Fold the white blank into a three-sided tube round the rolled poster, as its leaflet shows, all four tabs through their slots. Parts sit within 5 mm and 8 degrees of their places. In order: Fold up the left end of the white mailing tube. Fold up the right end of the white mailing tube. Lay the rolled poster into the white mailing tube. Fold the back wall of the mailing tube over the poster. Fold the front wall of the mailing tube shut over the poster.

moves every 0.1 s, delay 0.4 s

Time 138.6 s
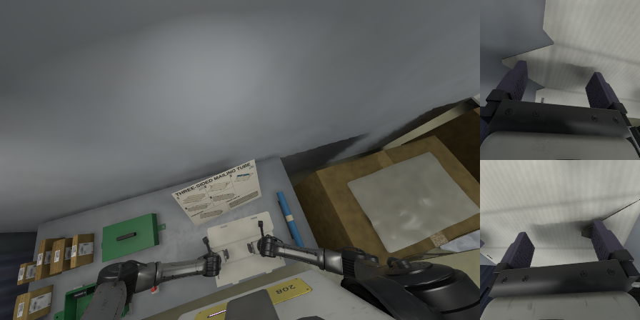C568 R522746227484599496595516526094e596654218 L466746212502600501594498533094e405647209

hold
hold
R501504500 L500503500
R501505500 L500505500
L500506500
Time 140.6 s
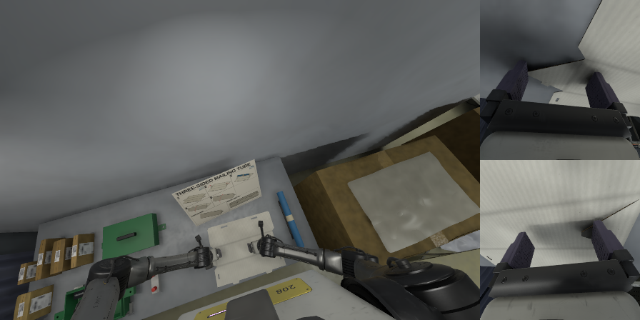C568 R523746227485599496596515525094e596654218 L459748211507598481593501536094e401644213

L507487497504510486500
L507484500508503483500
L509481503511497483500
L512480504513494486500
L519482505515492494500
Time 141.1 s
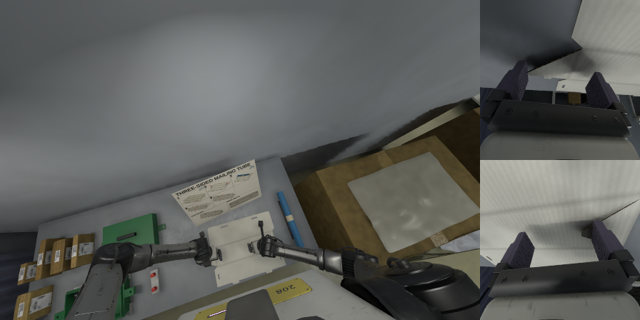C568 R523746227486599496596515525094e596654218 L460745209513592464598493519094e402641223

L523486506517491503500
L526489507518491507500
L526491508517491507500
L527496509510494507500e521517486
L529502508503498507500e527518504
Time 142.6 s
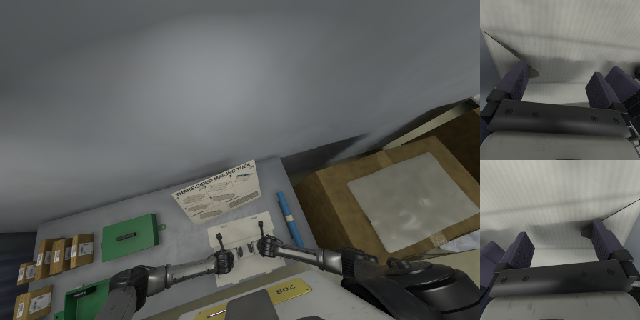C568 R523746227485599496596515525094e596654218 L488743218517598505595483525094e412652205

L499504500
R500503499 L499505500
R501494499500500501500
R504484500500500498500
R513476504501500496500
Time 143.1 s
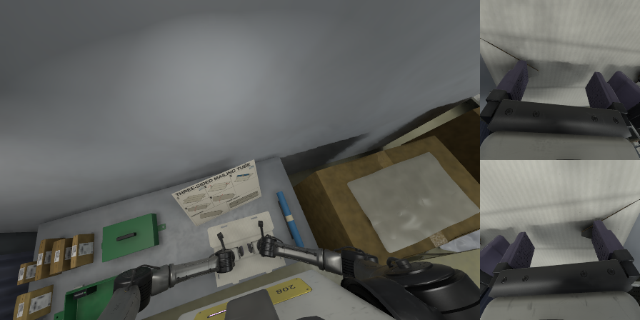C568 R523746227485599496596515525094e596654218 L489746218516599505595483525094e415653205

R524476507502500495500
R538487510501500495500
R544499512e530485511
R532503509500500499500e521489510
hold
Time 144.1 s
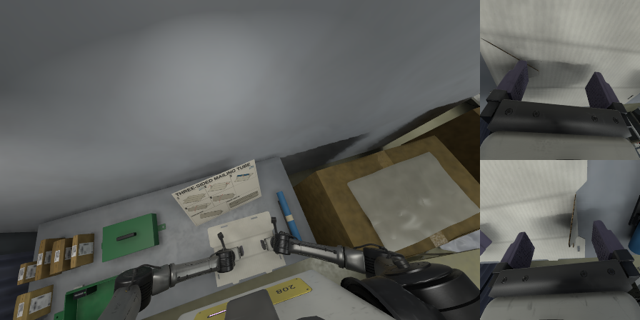C568 R540738231493600498596508526094e611647221 L489746218515599504595484525093e416653205

R541500509
R531500508
R520500505
R514500504
R508500502
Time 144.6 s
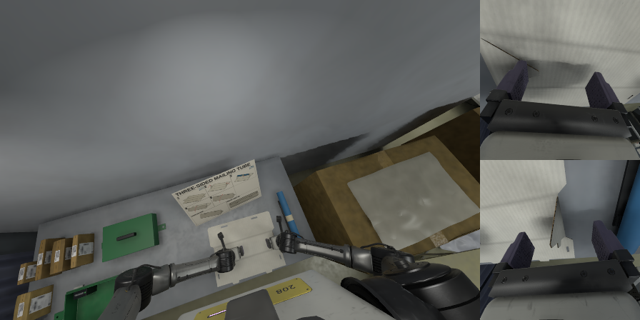C568 R549738233494600499596506526094e615644221 L489746218515599504595484525094e416653205

R504500501
R501500500
hold
R499496500
R499491499
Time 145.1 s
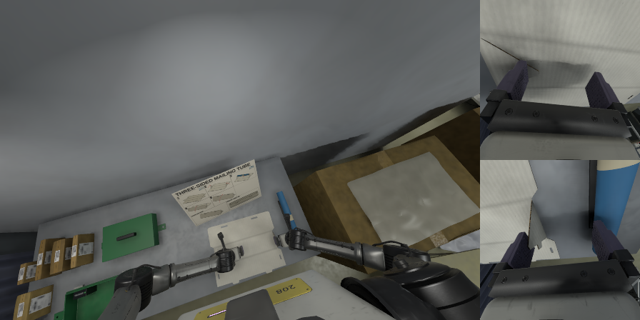C568 R558737236494600499596506526094e622639223 L489746218515599504595484525094e416653205

R508482500500500499500
R522476500501500497500e522481506
R538482501501500495500
R545493501501500495500
R532500502501500497500
R513501501
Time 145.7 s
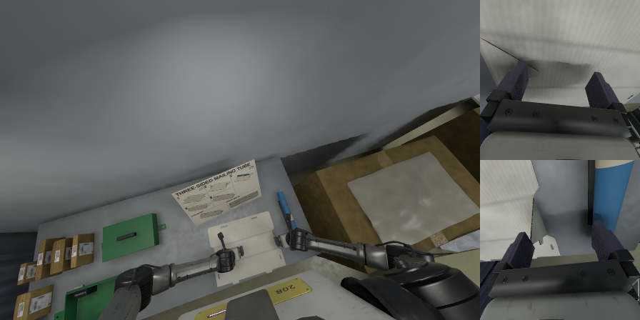C568 R558734235494600499596506526094e625637223 L489746218516599504595484525093e416653205

hold
hold
R497503518500499499500
R494507537500498499500
R491508549500498500500
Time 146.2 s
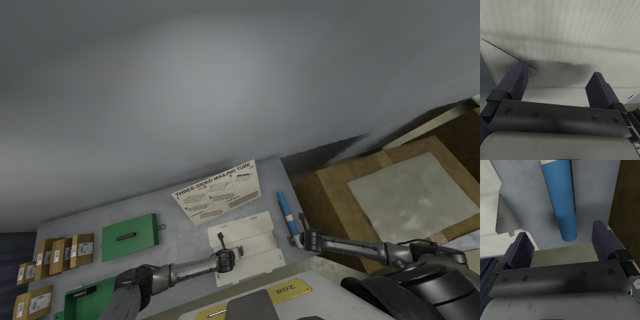C568 R574729236500600500597500526094e634628225 L489746218515599504595484525094e416653205

R492508544
R495505528500499500500
hold
hold
hold
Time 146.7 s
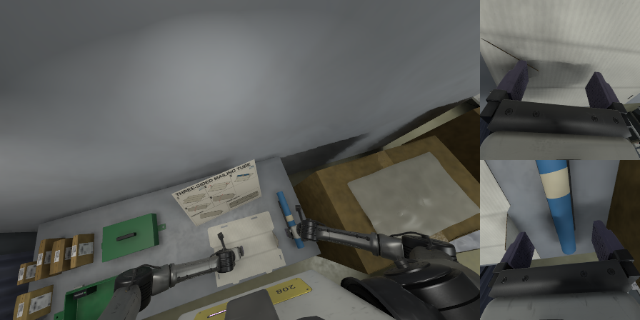C568 R572731248501600500596499528094e631631231 L489746218515599504595484525094e416653205

R498514510500500500460
R497528517500499501460
R496533514500499501460
R499527504
R500518500500500500460
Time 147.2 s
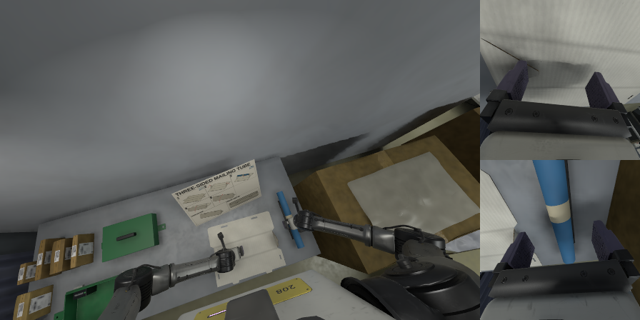C568 R570732255501600500596499529094e628633235 L489746218515599504595484525094e416653205

R500509501500500500460
R501504500500500500460
hold
R501500499
hold
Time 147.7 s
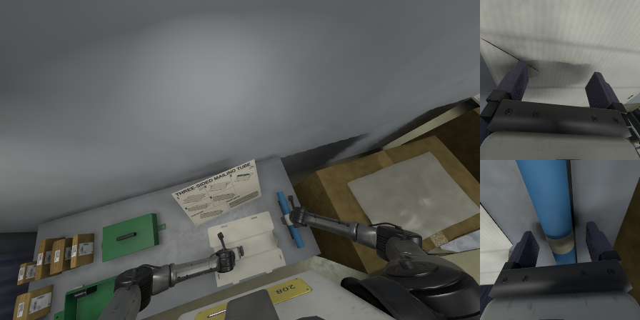C568 R569746260500600500596500529072e620640236 L489746218515599504595484525094e416653205

hold
L499503499
R500500500500500500494 L498495498500500501500
R500497500 L495485497500500503500
R500486500e508492504 L487477495499500504500
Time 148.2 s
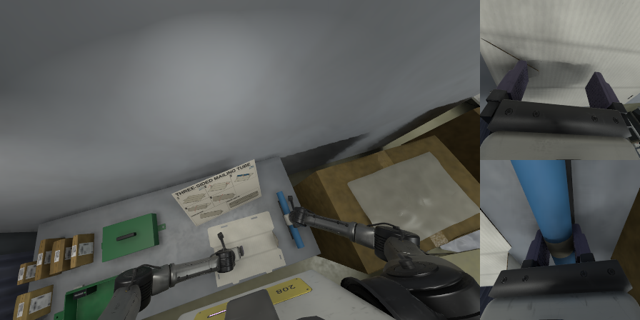C568 R569747260500600500596500530037e619640236 L489746218515599504595484525094e416653205

R500472500e516485505 L476476494499500505500e476488500
R500457501 L463487491499500505500e470485497
R500451500 L457499489499500503500
R500466500 L469503490
R499487500 L487502497
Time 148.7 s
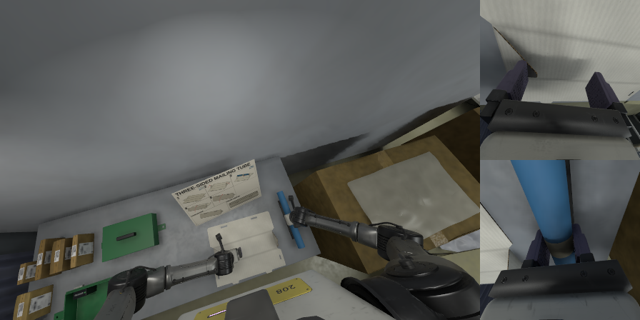C568 R569743260500600500596500529037e621639237 L485739216511599503596489526094e412652204

R500499500
hold
hold
L500500500
R492500494500494500500 L491500497
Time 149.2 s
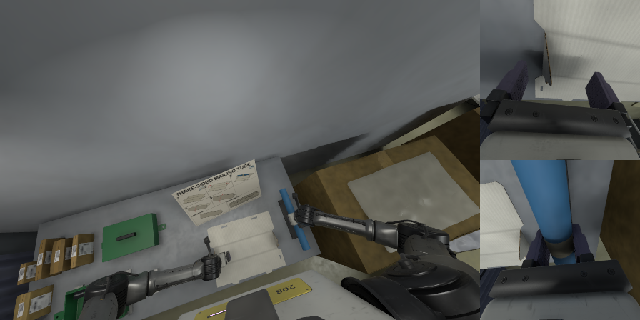C568 R569727260500600500596500529037e630630238 L471738213507600502596493526094e401646202

R478500484500483500500 L475500493500501501500
R465500476500474500500 L463500489
R460499474500471500500 L464499490e478484493
R463499474500471500500 L474500493e483487496
R464499474500471500500 L484500497
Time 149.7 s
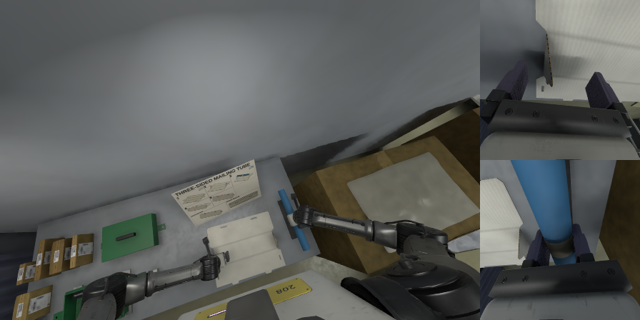C568 R568727259500600500594500535037e629631238 L469738212507600502596493526094e400646201

R463499474500471500500 L490501497
R463499474500471500500 L493500498
R463499475500471500500
R463499474500471500500e471517507
R463499474499471500500 L501498500
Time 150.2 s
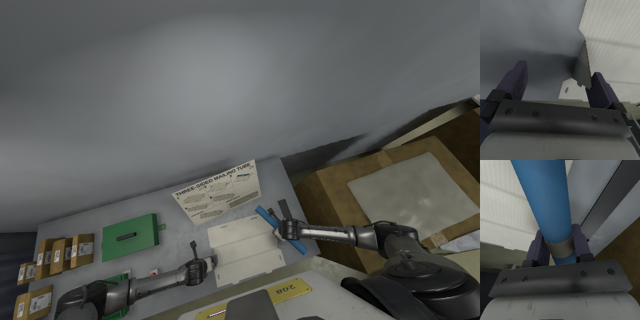C568 R548727245500600500564500577037e620639239 L455737208506600502597493525094e391639198

R463499475500471500500 L503494501
R462500476500473500500 L498487498
R461502478500476500500 L488478493499500502500
R458504482499480500500 L473478486499500504500
R456504485499483500500 L461487480499500505500e477477487
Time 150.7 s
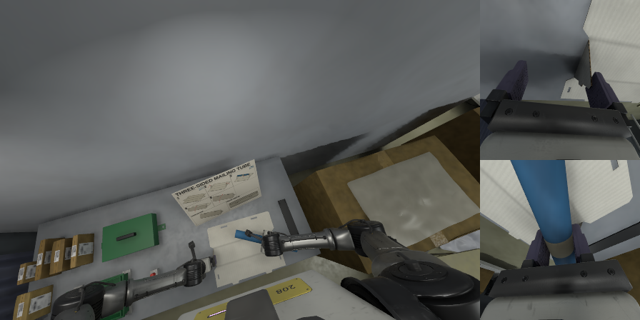C568 R529727232500600500516500599037e605648241 L454737208506600502597494525094e389638197

R466503491500488500500 L465497481499500504500
R483502495 L481500490
L497501498
hold
hold
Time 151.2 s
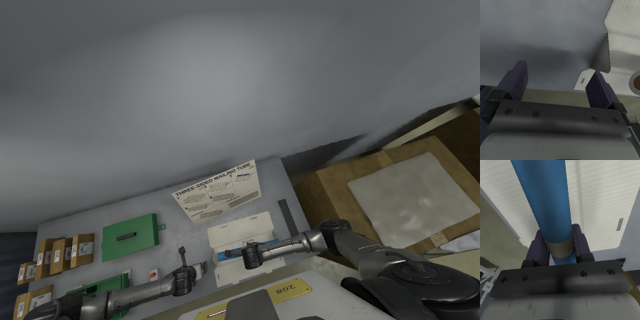C568 R508728222500600500477500597037e585656242 L442729202501600501597499525094e382631193

R501505501500499501500 L501499509500517501500
R503513501 L505498518500534501500
R504524502 L507497525500543500500e503500538
R501532501 L506497523499543500500e503498541
R499533499 L505497522499543500500e505497541
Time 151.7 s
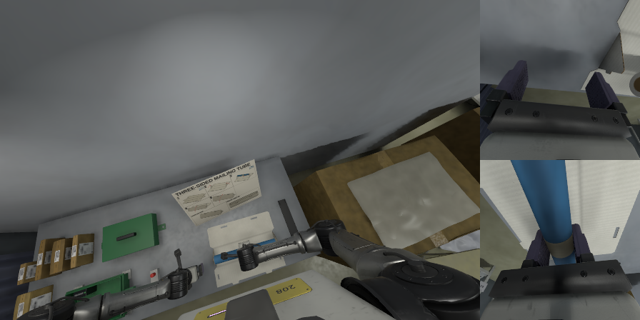C568 R505729221500600500475500597037e581657241 L440729200500600500597500523094e379628191

R500527500 L505497522500543500500
R501517500 L506498523500543500500e506497529
R500510500 L506498523500543501500e506499520
R500506499 L506497522500544501500e506498519
R500505499 L505497520500541500500e505497519
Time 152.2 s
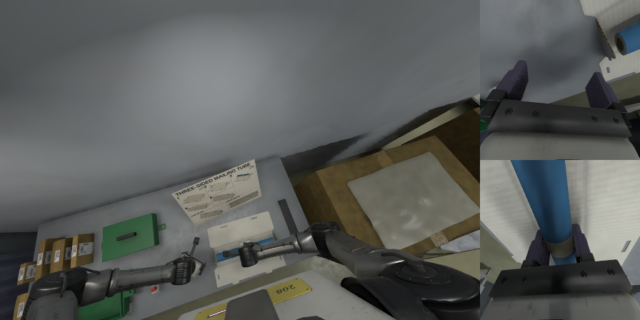C568 R506743222499600500474500597037e577658240 L443727212500600500586500450094e381628209

L504498514500526500500e504498513
L502500505500510500500
L500500500
hold
R500501500500500500521
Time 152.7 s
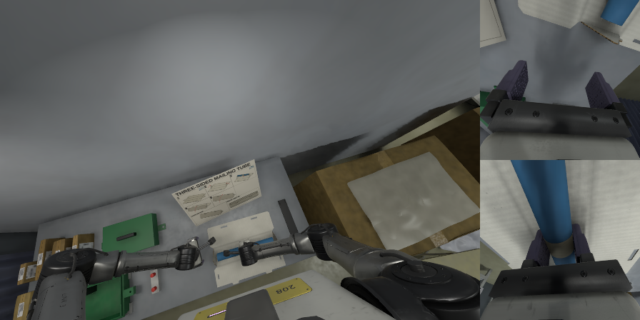C568 R506747222500600500474500597037e575658238 L446726223500600501529501404094e384627221

hold
hold
hold
hold
hold
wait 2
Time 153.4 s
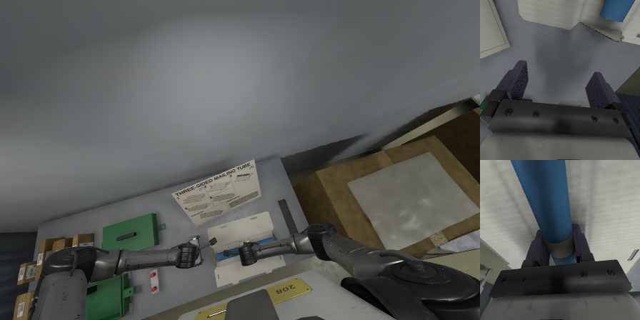C568 R506748222500600500474500597039e574658238 L446726224500600501526501403094e384627222

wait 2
R500479500500500500460 L516500508
R501461497500500500460e517496510 L532501516
R509464485500500500460 L543501521
R516480469500500500460 L540502520501500500500
R518493455500500500460 L539501518
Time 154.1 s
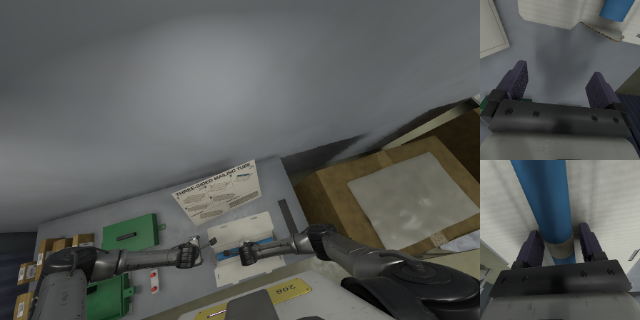C568 R506747222500600500474500597058e574658238 L446726224499600501526501403094e384627222

R517500453500500500462 L539502518e532513520
R517504456 L540503519e534513519
R516507456500499500500 L540506517e536514515
R514516458499497499500 L541511512e538515511
R511524465498495499500 L540514510501500500500e540515508
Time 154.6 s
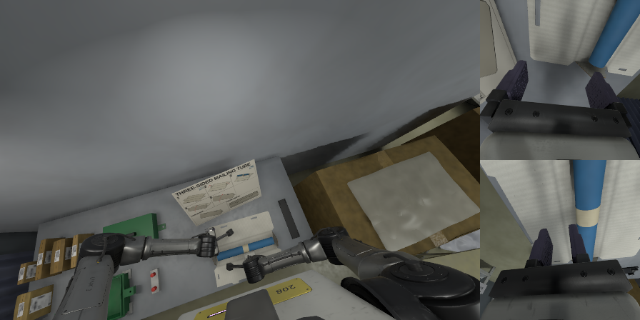C568 R512735208499600500474500597025e583657235 L467727234500600501526501403094e397634231

R506523480 L540515510
R503517492499498500500 L539515509
R501513499 L538517508
R499511502 L534519507
R499507501 L523520504
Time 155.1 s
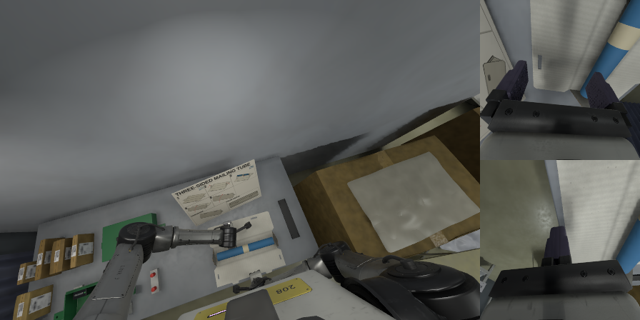C568 R519742188500600499470501595000e584658223 L487732241499600502526502403094e416641238

L511519500
L502519498
L500518498
L501512498500500500500e508502498
L500504499
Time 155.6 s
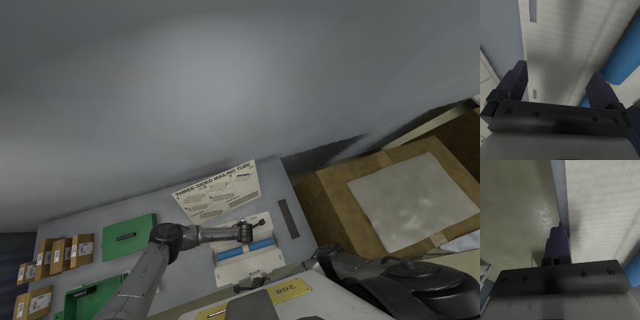C568 R520748187500600498469502595000e580659221 L504742244500600502526502403094e437648238

hold
hold
R499503501 L500502498
R498506501 L500504497
R498506502 L500505497
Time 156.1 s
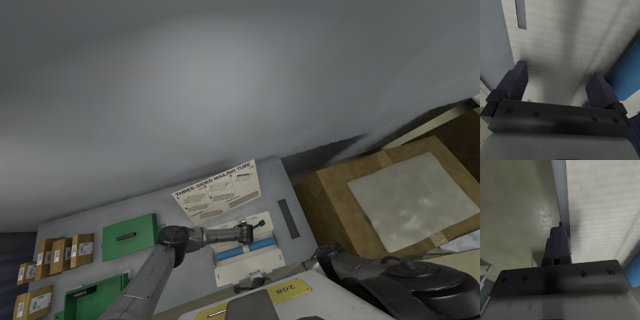C568 R519748187500600498469502595000e580659221 L504747244499600502526502403094e442649235

R499504501 L500506499
R500503503 L501506500
R499503504 L501506500
R499503506
R498502507
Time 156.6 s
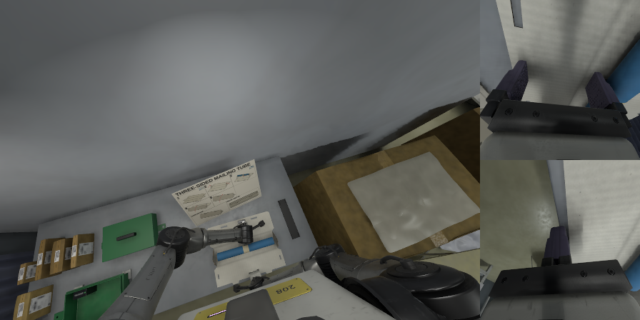C568 R519750187500600498469502595000e579659221 L504749243499600502526502403094e442650235

R498500508
R499498507501500499500
R500496504502499493500
R500495504504500487500
R499495504505505488500 L500505500
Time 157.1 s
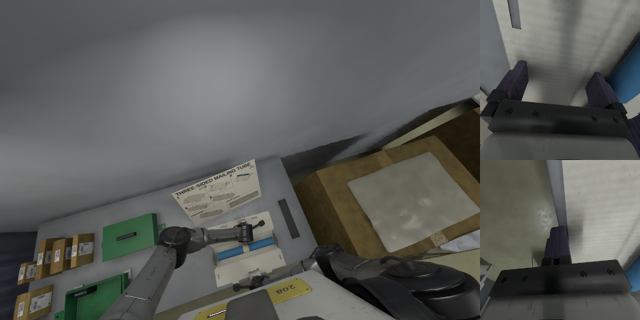C568 R518750188501600498469503595000e579659221 L504749243500600500526500403094e443650235

R498495504507510493500
R498494504512508499500e495500492
R498492505517503503500
R498490506519499506500
R498489508519498509500
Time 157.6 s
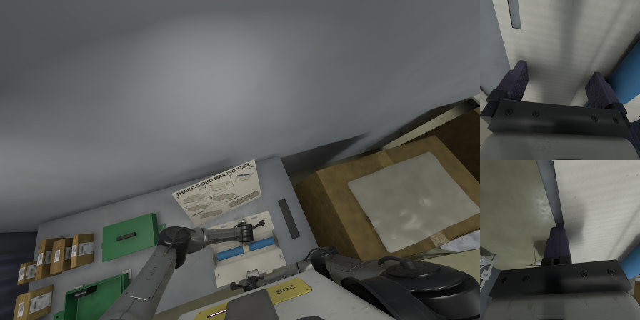C568 R518748189515599502474503596000e575660219 L504749243500600500526500403094e443650235

R497487511517495511500
R497486514516494513500
R495486520516494514500
R494488525516495513500
R493490531517497510500e501501513
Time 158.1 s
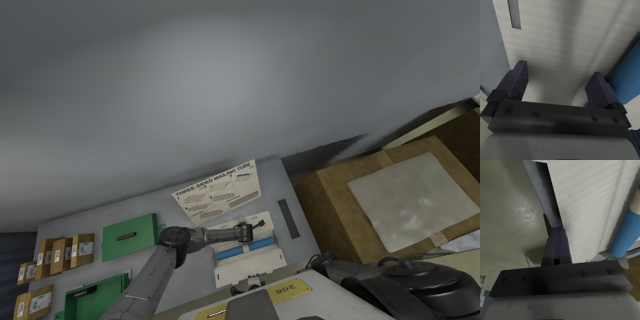C568 R518743190507596529478473594000e575659215 L504749243500600500526500403093e443650235

R492493533519499507500
R492496532520500506500
R492498530519500505500
R493501530519500505500
R494503526517500505500
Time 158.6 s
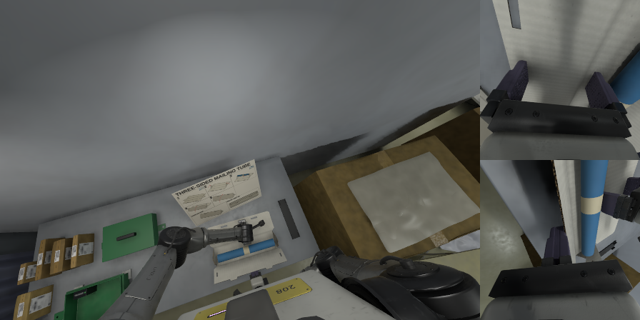C568 R515737200485583553478445580000e579659218 L504749243500600500526500403094e443650235

R495504520514500504500
R497504515511500503500
R498504510507500502500
R499503508504500501500
R499503506
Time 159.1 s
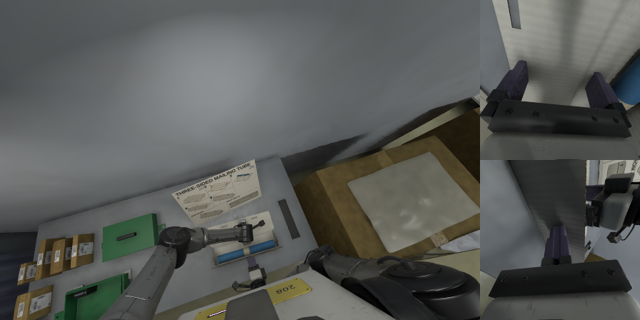C568 R511737213479561576484421559000e573660219 L504749243500600500526500403094e443650235

R499503505
R500502503
hold
hold
R501499501504500501500 L500500500
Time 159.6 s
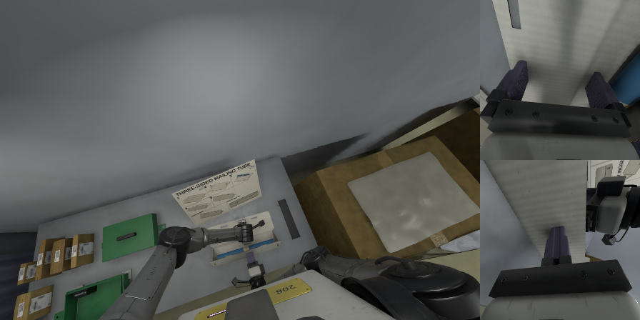C568 R510738218477553582486415551000e569660218 L504749243500600500526500403094e443650235

R501497501507501501500 L499496503
R501497500505501501500 L498495510499497499500
L497495518496495499500
L497498519496496499500
L499501512
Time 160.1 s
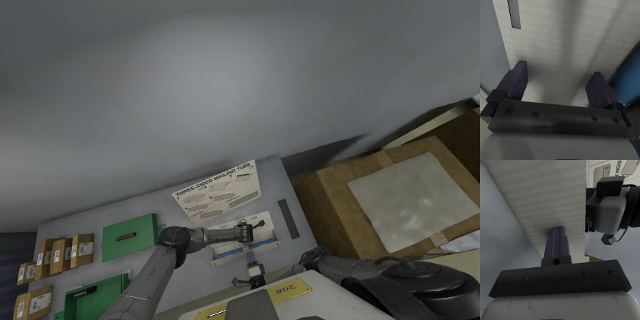C568 R511738218477549584487413548000e568660218 L504749243500600501526501403094e443650235

R500500499 L499502504
hold
hold
hold
L499497496495500499460
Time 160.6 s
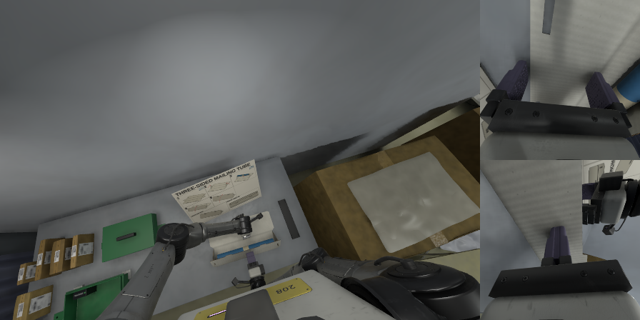C568 R511738218478547585488412546000e567660217 L503748250501600497531496405094e442648237

L498494491490501497460
L498493490487502496460
L498493489487502496460
L499492490487502496460
L498492489487502496460e495496504
L498492489487502496464e496497504
